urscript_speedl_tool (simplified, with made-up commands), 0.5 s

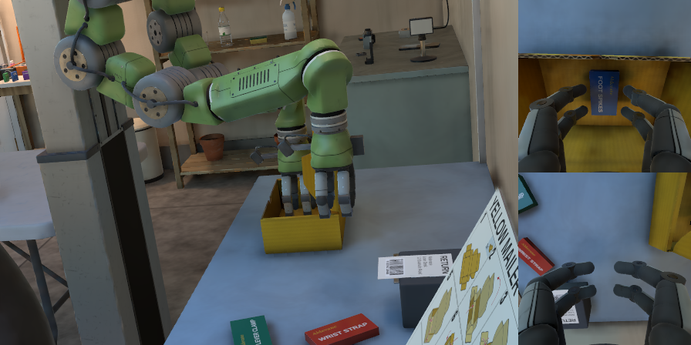R 75 469 1182, 0 100 0, 20 0 98, 24, tips 18 -20 131, 18 20 130, -18 20 131, -18 -20 130. L 15 551 1435, 0 100 0, 16 0 99, 52, tips 18 34 146, 18 -34 146, -18 -34 146, -18 34 146. Base. Camera 594, -4 30 95, 99 13 0

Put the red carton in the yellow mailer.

right: speedl(in_tool([0.000, 0.000, 0.000, 0.00, 0.00, 0.00]), a=5)
right: rq_move(206)
right: set_thumb([0.000, 0.000, 0.000])
right: set_index([0.000, 0.000, 0.000])
right: set_middle([0.000, 0.000, 0.000])
right: set_ring([0.000, 0.000, 0.000])
left: speedl(in_tool([0.026, 0.129, -0.116, 0.00, 0.00, 0.00]), a=5)
left: rq_move(140)
left: set_thumb([0.000, 0.000, 0.000])
left: set_index([0.000, 0.000, 0.000])
left: set_middle([0.000, 0.000, 0.000])
left: set_ring([0.000, 0.000, 0.000])
set_base([0.000, 0.000, 0.000])
